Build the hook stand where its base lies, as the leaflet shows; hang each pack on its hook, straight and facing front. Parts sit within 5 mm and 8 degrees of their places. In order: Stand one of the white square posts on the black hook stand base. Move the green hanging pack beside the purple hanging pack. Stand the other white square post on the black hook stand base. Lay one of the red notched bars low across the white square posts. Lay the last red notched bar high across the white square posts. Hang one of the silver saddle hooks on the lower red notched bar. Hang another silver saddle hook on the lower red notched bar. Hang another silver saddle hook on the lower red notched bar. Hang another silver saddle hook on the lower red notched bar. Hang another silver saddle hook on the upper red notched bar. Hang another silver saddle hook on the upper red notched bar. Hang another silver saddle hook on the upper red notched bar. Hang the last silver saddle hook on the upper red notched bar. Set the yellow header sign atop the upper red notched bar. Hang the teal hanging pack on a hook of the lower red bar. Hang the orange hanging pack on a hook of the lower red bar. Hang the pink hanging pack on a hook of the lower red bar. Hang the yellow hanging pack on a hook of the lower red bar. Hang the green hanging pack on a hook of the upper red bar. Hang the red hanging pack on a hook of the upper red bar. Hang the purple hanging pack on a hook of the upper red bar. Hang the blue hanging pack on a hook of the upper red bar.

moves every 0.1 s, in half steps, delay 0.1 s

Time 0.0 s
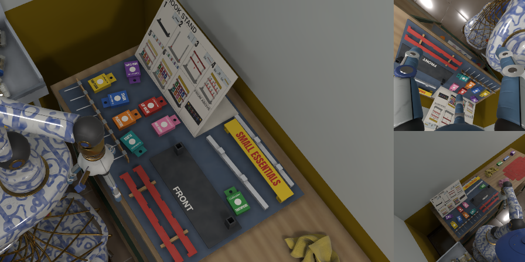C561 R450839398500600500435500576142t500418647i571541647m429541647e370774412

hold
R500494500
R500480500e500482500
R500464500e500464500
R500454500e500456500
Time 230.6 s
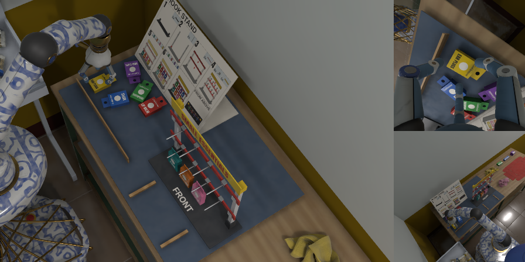C561 R431900524487599491583516554067t500458646i536521647m464521647e408793470

hold
hold
hold
hold
R502520499502502499500
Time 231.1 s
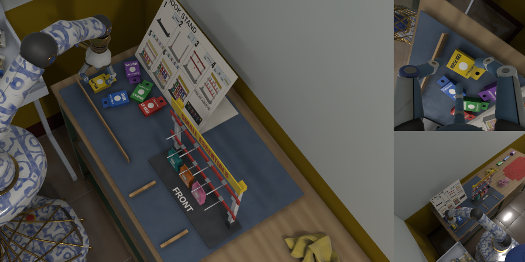C561 R431900524487599491583516554067t500458646i536521647m464521647e408793470

R502538499
R502538499
R502528499
R500522500
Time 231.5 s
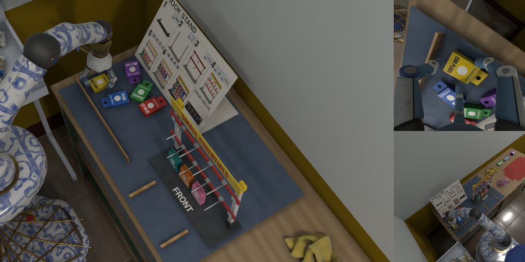C561 R431907524487599491583515554067t500458646i536521647m464521647e409796471

R500520500
R504512502
R505504504500500497500
R504500502505500491500
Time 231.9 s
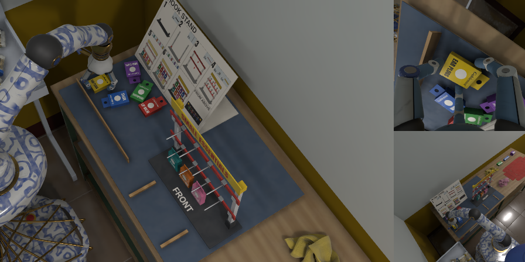C561 R432910524488599492583515553067t500458646i536521647m464520647e410798472

R500500500511500484500i501500500m500501500
R498498497514500482500
R498500497512500483500
R499500498507500489500
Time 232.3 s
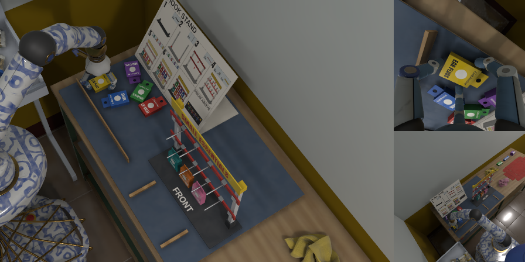C561 R432910524499600499584502554068t500458646i536521646m464521647e407794471

hold
hold
hold
Rt500505500i496498500m505497500
hold
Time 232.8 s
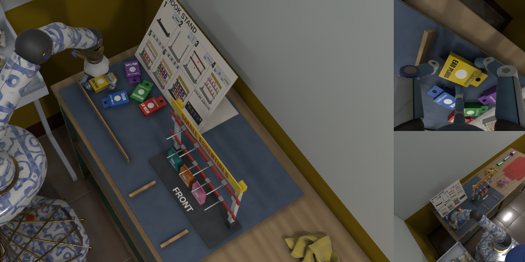C561 R432910524502600501584498554068t500458646i536521646m464521647e405792471

Rt500505500i496498500
Rt500505500i496498500m505497500
Rt500502500i497499500m503498499
Rt500504499i494496499m507496498
hold
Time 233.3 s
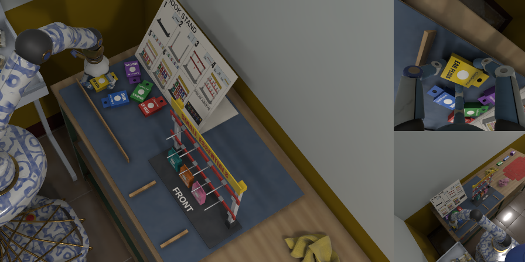C561 R432910524502600501584498554059t500463647i533519647m468518647e405792471

Rm506497498
Ri494497498
Ri494498498m505498499
hold
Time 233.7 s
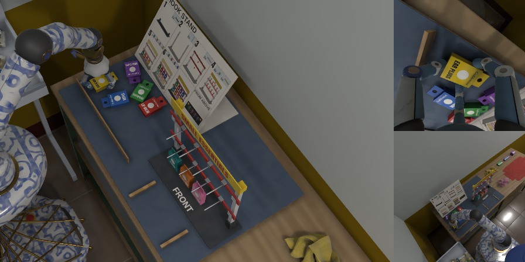C561 R432910524502600501584498554057t500463646i533518647m469518646e405792471

R500488497
R504466492499500498500
R510452477
R520452457498500497500
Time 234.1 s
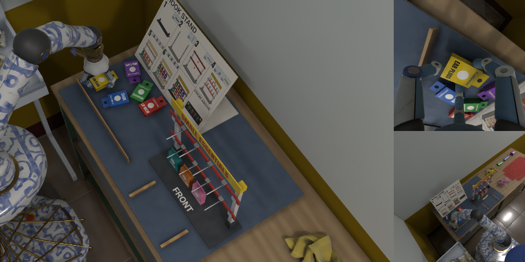C561 R433906523502600500584498554058t500464646i533519646m469518647e404790470

R531456433498498494500
R540460411499498488500
R543466398502496483500
R548468392507496477500
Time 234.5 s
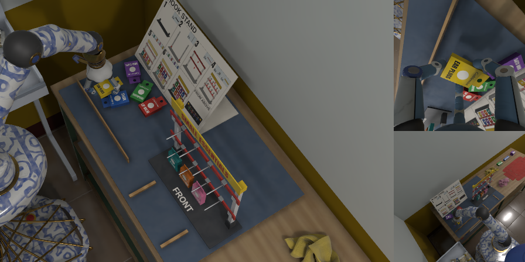C561 R440897507509600500583493555058t500464646i533519646m469518647e402780460

R551470387509496473500
R553472385511496471500
R554476384512496470500
R556480383515494471500
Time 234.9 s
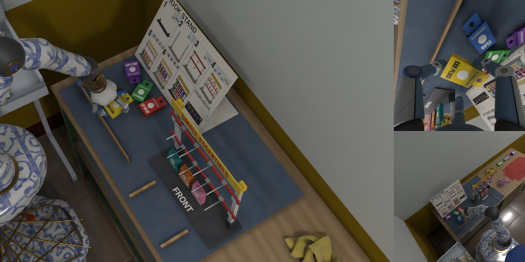C561 R451891484528596509578472557058t500464646i533519646m469518647e395769446

R557482382515494471500
R560484382517496469500
R560488385519496470500
R562490381521496471500e534506453
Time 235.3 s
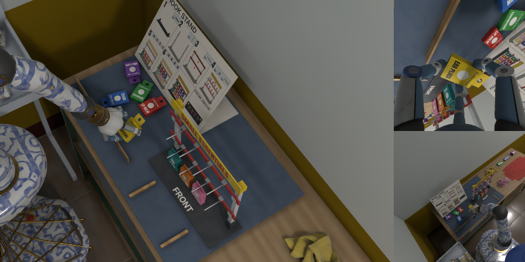C561 R464887459547585522567449555058t500464646i533519646m469518647e393765434

R565494381522496470500e550518453
R566498383524496469500
R569500383524498469500
R567502384525498470500m506499499
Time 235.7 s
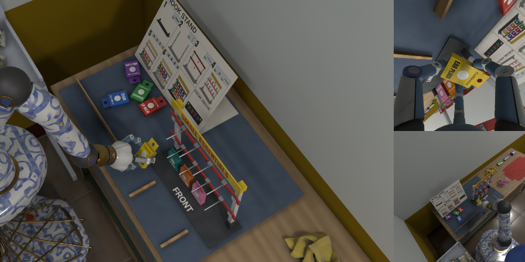C561 R478886434563569536552428546058t500464646i533519646m469518647e403769423

R565506388526498472500
R566508390526498472500
R569512393525500473500
R573514395524502476500
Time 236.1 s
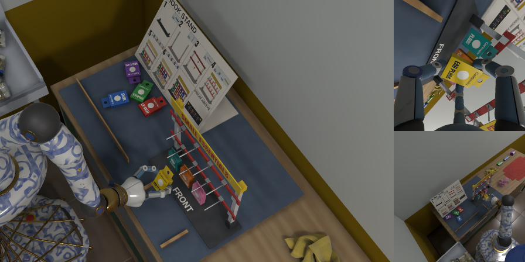C561 R492887410574547548535412532058t500464646i533519646m469518647e420782407

R573516402522502483500
R575518411517502489500
R572518426512502493500
R563516448508502497500
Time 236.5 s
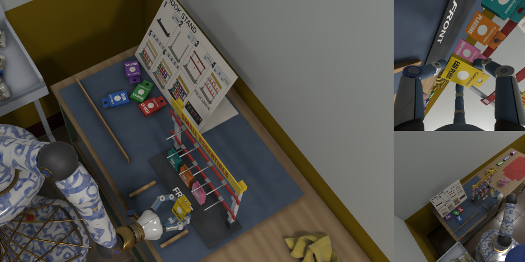C561 R507891390578532554526405519058t500464646i533519646m469518647e429800391

R546510472506504498500
R529504488
R513500497
hold
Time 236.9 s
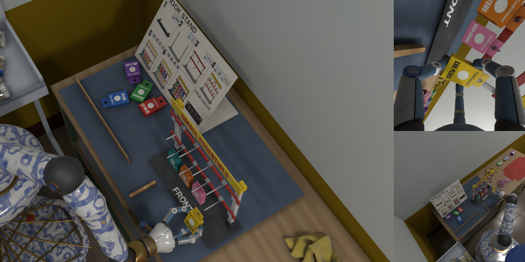C561 R515893384579529554525404515058t500464646i533519646m469518647e432809385

hold
hold
hold
hold
R506500505i493498499
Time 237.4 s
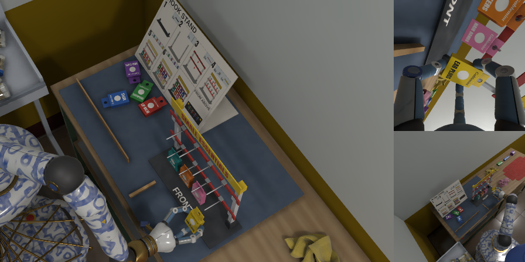C561 R516893384579529553525404515058t500464646i533519646m469518647e432809386

R513502510497500500500
R515502513
R517502512498502501500
R518502514
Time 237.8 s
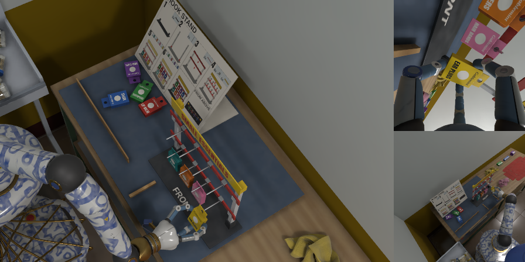C561 R518893386579530553525405516058t500464646i533519646m469518647e433810387

R521502517
R524502517
R525502516
R521504514
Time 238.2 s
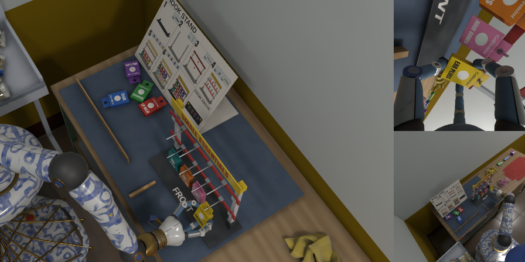C561 R523893389580530553525405516058t500464646i533519646m469518647e434811389

R516504511
R508502507
R502500503
hold
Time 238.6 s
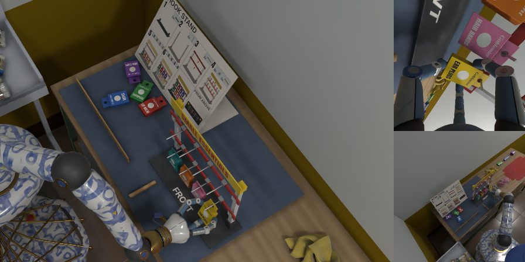C561 R526894391580530552525405516058t500464646i533519646m469518647e436812390

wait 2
R500502500t500501500i497499500m503499500
Rt500499500i499500500m501500500
R500504500i501500500m499500500
R500504500t500498500i501501500m499501500
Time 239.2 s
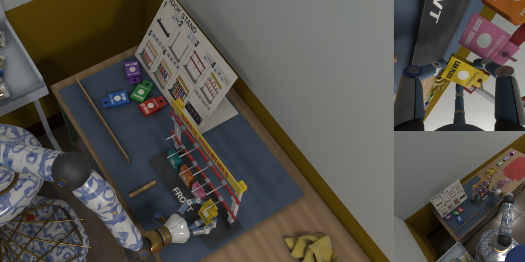C561 R526894391580530552525405516059t500463646i533520647m468519647e436813390

R500504500t500497500i502501500m498501500
Ri502501500m498501500
hold
Rt500499500m498501500
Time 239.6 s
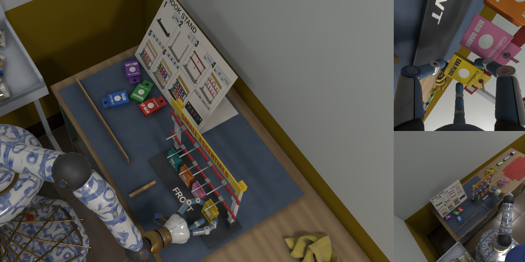C561 R526895391580530552525405516064t500461646i535521647m466520647e436813390

Rt500499500i500499500
R496498498i499500500
R483492488t500499500
R468488479t500498500i501501500m499501499
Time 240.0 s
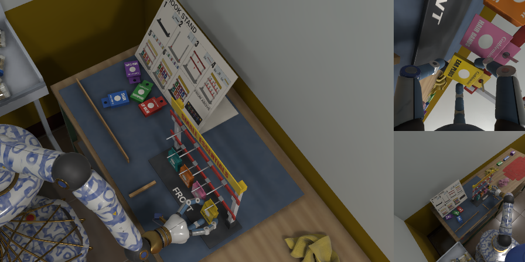C561 R525895391580530552525405516065t500460646i535520647m465521647e436813390

R457486480497500502500
R453486491492502506500m499500500
R447490513485506514500
R440496540478510520500
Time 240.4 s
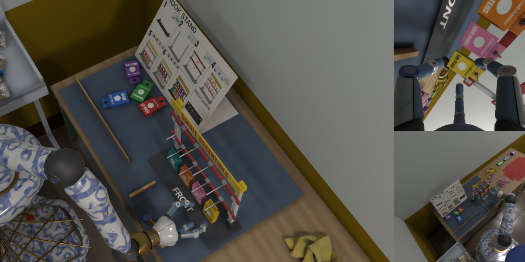C561 R516893388579535550529406520068t500458646i536521647m464521646e433807389

R433498567470514523500
R431502587466514524500e460410605
R429504604464514525500e454420617
R430506612464512525500
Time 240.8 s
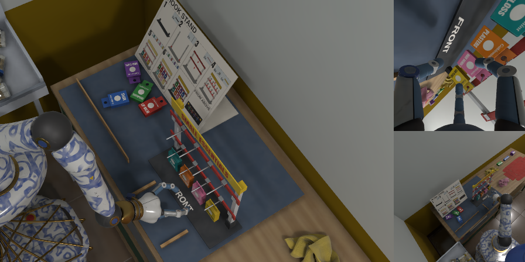C561 R502893402576556532546418535068t500458646i536521647m464521647e426789405

R434506617465510527500
R438508619469506529500
R445508624472504529500
R449506626475502530500
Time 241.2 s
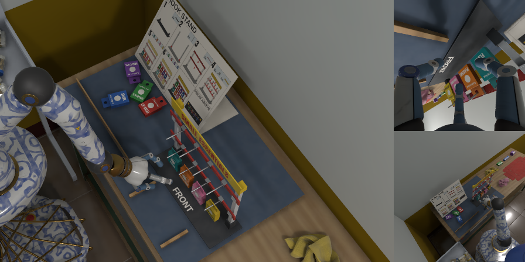C561 R488895426565575512562438549068t500458646i536521647m464521647e414777429

R454504630478498530500
R459506626482494532500
R464506627485490532500
R468506629486486534500
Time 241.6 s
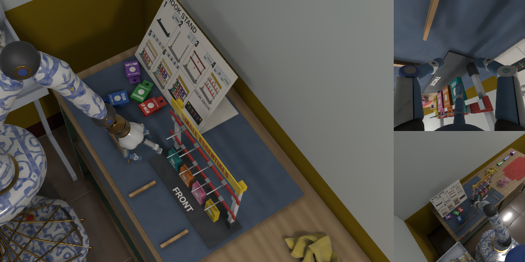C561 R478897453547588501572461558068t500458646i536521647m464521647e404774447

R472506631489482534500
R476506628491480535500
R480506630491476535500
R484506629494470535500
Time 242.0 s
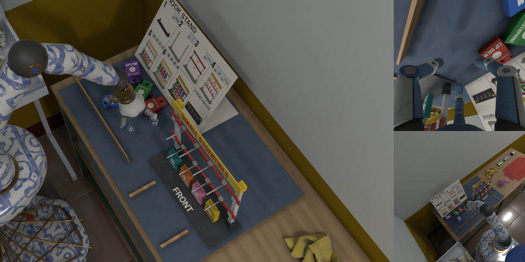C561 R472898480524597497570484570068t500458646i536521647m464521647e407778451

R489506620498470530500
R492506607501470524500
R496506592504470518500
R499508574506472511500
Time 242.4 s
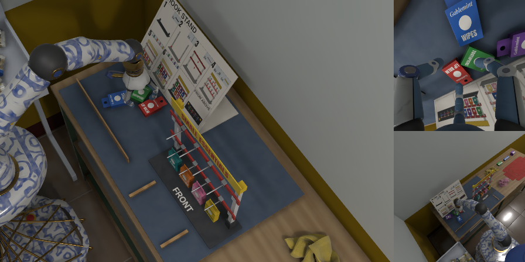C561 R469899505504600498554499584068t500458646i536521647m464521647e416791458

R500506543504482505500
hold
hold
R502498499502500499500
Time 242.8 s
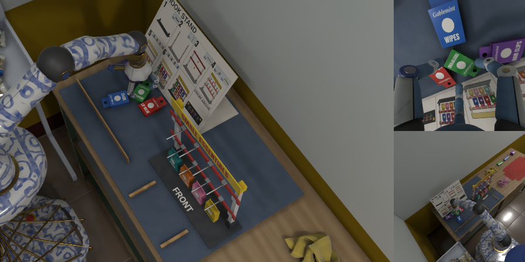C561 R469900513501600500545500589068t500458646i536521647m464521647e419798462

hold
hold
R499500498
hold
R500502500
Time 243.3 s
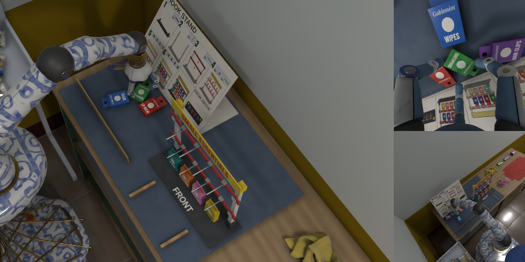C561 R469900513501600500545499589068t500458646i536521647m464521647e419798462

R502516499
R500530497
R500534497
R499532498
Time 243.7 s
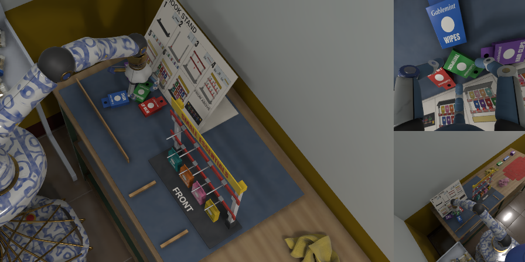C561 R469903513501600500545499589068t500458646i536521647m464521647e420799462

R500528500503500500500
R500526500
R500514500
R500504500
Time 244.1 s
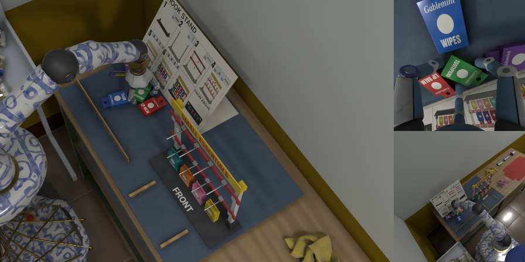C561 R469910513501600501545498589068t500458646i536521647m464521647e422802463

hold
Rt500505500i496497500m505498500
hold
Rm505497500
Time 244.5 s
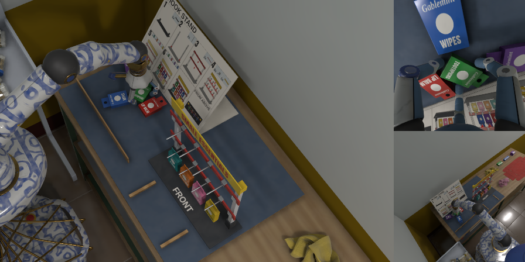C561 R469910513501600501545498589064t500460646i535520647m465520647e422803463

Rt500504500i496498500m505497500
Rt500501500i499500500m500499500
Rt500503500i495498499m505498499
Rt500504499i493497498m506497498
Rt500505499i493496498m508496498
hold
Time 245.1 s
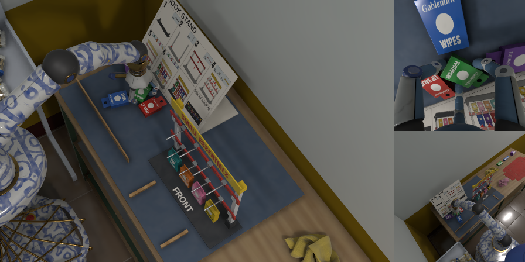C561 R469910513501600501545498589058t500464646i533519646m468518647e422803463

hold
R500476497500500497500
R501454492502500493500m506497498
R503446475506500488500
R508454455510498480500
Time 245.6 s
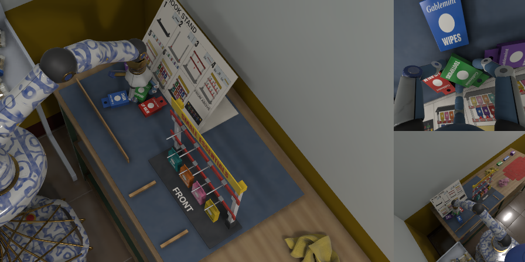C561 R470906512504600502545496589057t500464646i533518646m469518647e420799462

R516464432513498472500
R517468411516498465500
R518470392519500462500
R521472380520504461500
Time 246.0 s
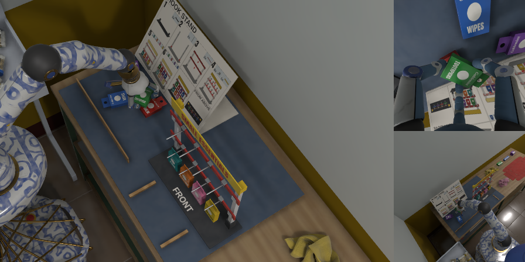C561 R473897499523597512541479589057t500464646i533518646m469518646e412783452

R521472374523506462500
R518468374526506465500
R517466375528506468500
R518462377529506469500m507498499
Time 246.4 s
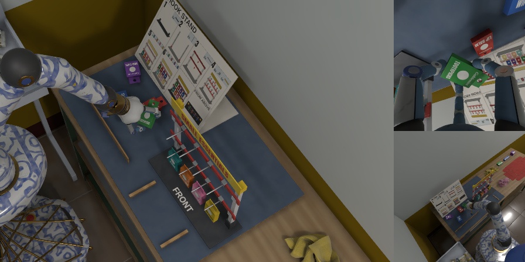C561 R478891473549583526535454582057t500464646i533518646m469518646e405772438

R515458382535508473500e498488413
R511452387539510475500
R508444390544512478500
R510436396549514482500
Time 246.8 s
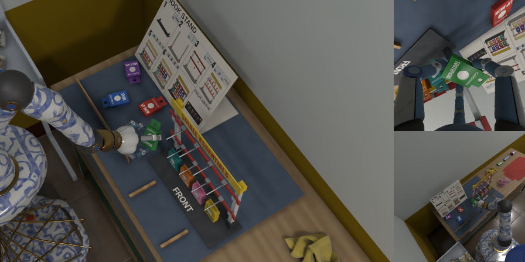C561 R481881448566563541527429565057t500464646i533518646m469518647e404769419

R511434410552514485500
R513436432550514489500
R518448461542512492500
R522462483533510497500
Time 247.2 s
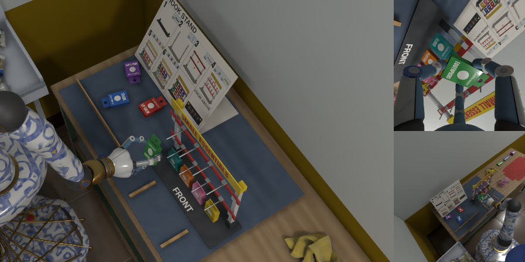C561 R483867429577539551524409534057t500464646i533518646m469518647e402769406

R518480496520506500500
R510490500
R504496499502502499500
Ri493498499
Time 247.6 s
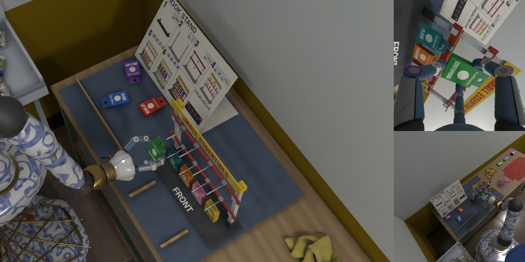C561 R486862427579530553524404517057t500464646i533518646m469518647e403770403

R500500500502500499500
hold
R500500500
hold
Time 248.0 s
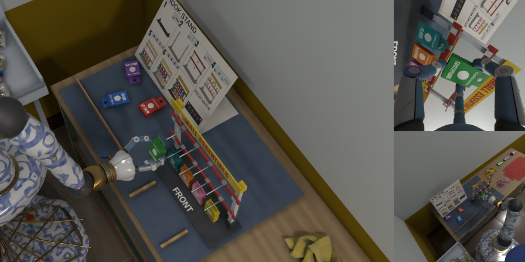C561 R486862427580529553523404516057t500464646i533518646m469518647e403770403

hold
R506502505498502501500
R513504510500502503500
R515504513500502503500
R515502513
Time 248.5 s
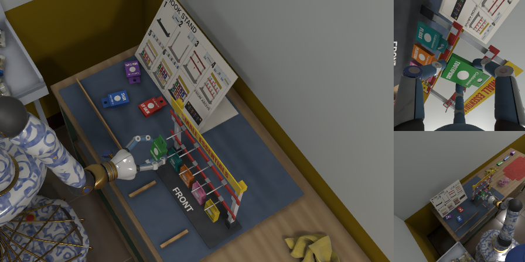C561 R487862428580530552524404517057t500464646i533518646m469518647e404770404

R517502515
R519502515
R524502514
R525502516
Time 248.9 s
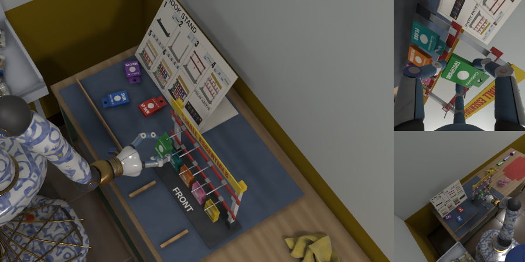C561 R491863431580530552525405516057t500464646i533518646m469518647e406771405

R522502516
R517504512
R509502508
hold
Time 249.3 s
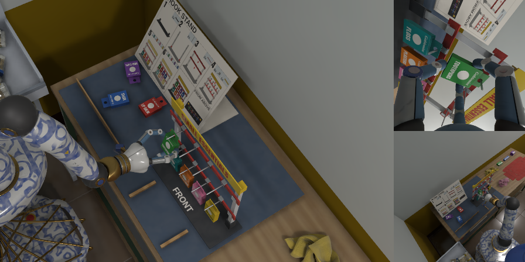C561 R496863434580530552525405516057t500464646i533518646m469518647e408773406

R500500500
hold
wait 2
R500502500t500501499i496499499m503499499
R500504500t500499500i500499500m500499500
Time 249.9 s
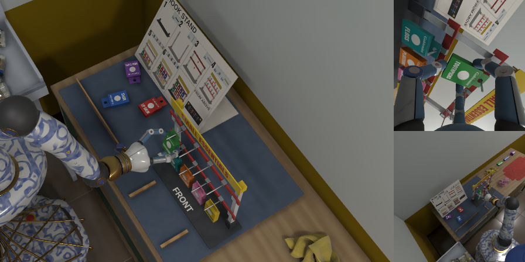C561 R496863435580530552525405516057t500465646i533519646m469519647e409773406

R500504500i501500500m499500500
R500504500t500498500i502501500m499500500
Rt500497500m498501500
Rt500496500i502502500m498502500
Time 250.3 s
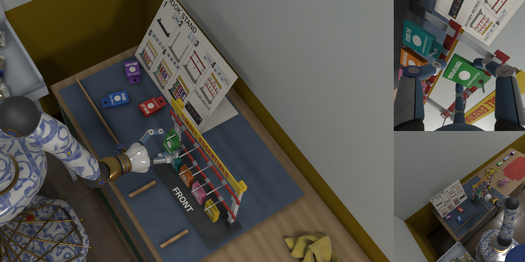C561 R496864435580530552525405516060t500463646i535519647m467519647e409773406

R500500500i502501500
Ri501500500m498501500
hold
Rt500499500
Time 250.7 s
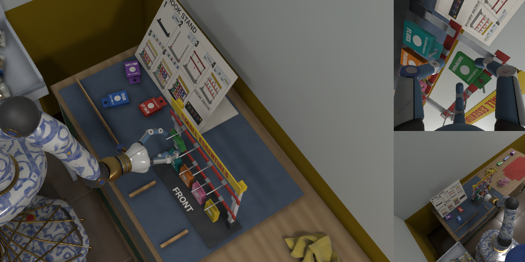C561 R496864435580530552525405516065t500460646i536520647m465521647e409773406

hold
R498498497
R484494489
R470490481498500501500t500499501i500501500m499500500
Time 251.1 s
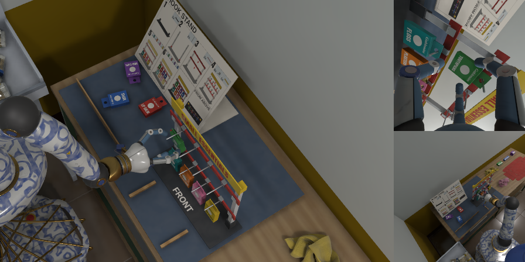C561 R496864434580530552525405516066t500459646i536520647m465521647e409773406

R462488481496500505500
R463494488492500509500t500499500
R463508508485500517500
R466522531476500524500
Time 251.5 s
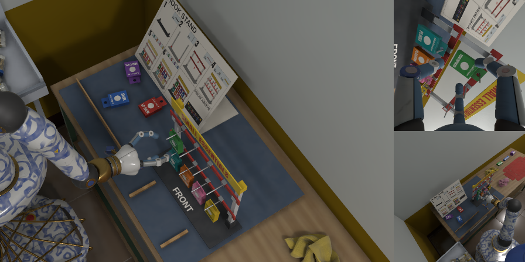C561 R488863431579536550530407521067t500458647i536521647m464520647e403769406

R467536559468502530500
R466548580466502534500
R471554593466504534500
R478554598469504535500
